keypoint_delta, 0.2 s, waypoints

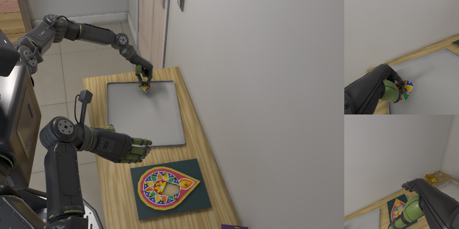R -55 815 598, 27 68 68, 91 6 -42, 96, tips 15 -12 123, 21 106 124, 4 106 125, -13 107 122, -28 104 102. L -32 1204 1188, 6 90 -43, -99 0 -15, 0, tips 15 -37 124, 16 -57 125, 7 -45 64, -10 -42 58, -21 -41 52. Base. Camera 1264, 6 77 64, 100 -8 0

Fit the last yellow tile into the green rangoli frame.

R500500499500500500500500500 L502488466506499500514499505t501492498i501507498m500500500r499500500l501501501 B499500500
